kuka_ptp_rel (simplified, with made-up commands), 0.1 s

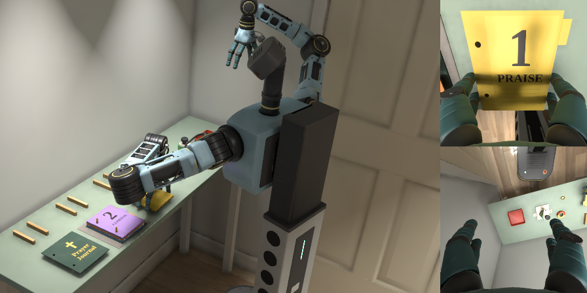R joints 150 49 -114 89 127 -114 -50, 406 -269 415, 0 0 -100, 0 100 0, 112, tips 19 -66 131, 19 66 131, -19 66 131, -19 -66 131. L joints 48 72 -65 135 -110 87 -16, 332 238 24, 0 0 -100, 23 -97 0, 112, tips 19 64 130, 19 -66 130, -19 -66 130, -19 65 131. Torso joints 643. Base. Camera -856 1266 1104, 58 -66 -48, -72 -69 8

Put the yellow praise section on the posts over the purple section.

R: PTP_REL {A1 -0.03, A2 -0.05, A3 0.00, A4 -0.05, A5 0.00, A6 0.01, A7 -0.01}
L: GRIP(96.6)
L: SET_thumb({thumb_x 0.0, thumb_y -2.4, thumb_z 0.9})
L: SET_index({index_x 0.0, index_y 3.5, index_z 0.9})
L: SET_middle({middle_x 0.0, middle_y 3.4, middle_z 0.7})
L: SET_ring({ring_x 0.0, ring_y -3.7, ring_z 0.9})
